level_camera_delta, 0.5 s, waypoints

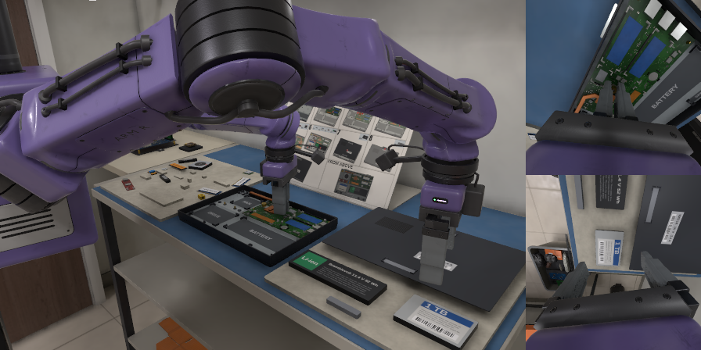R 241 329 516, 0 100 0, 52 0 86, 94. L 26 414 888, -1 100 0, -43 0 -90, 10. Base. Camera 445, -2 35 94, 100 4 0

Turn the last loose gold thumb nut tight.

R500500501501499500500 L499500500500501500515 B500500500
